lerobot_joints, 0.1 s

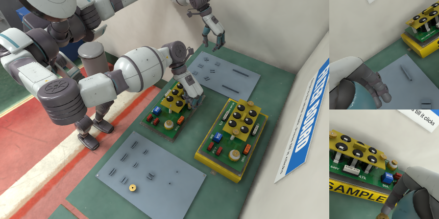R joints 142 15 -99 93 66 -90 98, 819 94 948, 3 -1 -100, 93 -35 3, 8, tips 21 39 153, 23 80 154, 9 55 79. L joints 148 81 -99 108 79 -67 30, 726 487 976, 1 -1 -100, -100 0 -1, 29, tips 22 -33 153, 34 -82 155, 9 -83 154. Torso joints 269. Base. Camera 1031 -477 1721, -31 50 -81, 84 54 2
{"right_j1.pos": 142.3, "right_j2.pos": 15.0, "right_j3.pos": -98.9, "right_j4.pos": 92.9, "right_j5.pos": 66.5, "right_j6.pos": -90.2, "right_j7.pos": 98.5, "right_grip.pos": 7, "right_thumb_x.pos": 21.4, "right_thumb_y.pos": 39.0, "right_thumb_z.pos": 152.6, "right_index_x.pos": 23.2, "right_index_y.pos": 79.8, "right_index_z.pos": 154.3, "right_middle_x.pos": 8.6, "right_middle_y.pos": 55.0, "right_middle_z.pos": 79.5, "left_j1.pos": 147.8, "left_j2.pos": 80.8, "left_j3.pos": -98.7, "left_j4.pos": 108.1, "left_j5.pos": 79.3, "left_j6.pos": -67.1, "left_j7.pos": 29.9, "left_grip.pos": 24, "left_thumb_x.pos": 21.8, "left_thumb_y.pos": -33.1, "left_thumb_z.pos": 152.8, "left_index_x.pos": 33.9, "left_index_y.pos": -82.2, "left_index_z.pos": 154.8, "left_middle_x.pos": 9.4, "left_middle_y.pos": -82.7, "left_middle_z.pos": 154.2, "t1.pos": 269.2, "forward.pos": 0.0, "left.pos": 0.0, "turn_left.pos": 0.0}

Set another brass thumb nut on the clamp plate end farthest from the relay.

{"right_j1.pos": 142.4, "right_j2.pos": 10.5, "right_j3.pos": -97.9, "right_j4.pos": 92.4, "right_j5.pos": 67.5, "right_j6.pos": -92.6, "right_j7.pos": 101.6, "right_grip.pos": 0, "right_thumb_x.pos": 22.5, "right_thumb_y.pos": 53.0, "right_thumb_z.pos": 148.5, "right_index_x.pos": 25.1, "right_index_y.pos": 66.0, "right_index_z.pos": 150.6, "right_middle_x.pos": 8.6, "right_middle_y.pos": 55.1, "right_middle_z.pos": 79.4, "left_j1.pos": 147.9, "left_j2.pos": 80.8, "left_j3.pos": -98.6, "left_j4.pos": 108.0, "left_j5.pos": 79.4, "left_j6.pos": -67.2, "left_j7.pos": 29.8, "left_grip.pos": 25, "left_thumb_x.pos": 21.9, "left_thumb_y.pos": -33.2, "left_thumb_z.pos": 153.2, "left_index_x.pos": 33.9, "left_index_y.pos": -82.3, "left_index_z.pos": 154.8, "left_middle_x.pos": 9.3, "left_middle_y.pos": -82.3, "left_middle_z.pos": 154.2, "t1.pos": 267.7, "forward.pos": 0.0, "left.pos": -0.1, "turn_left.pos": 0.0}
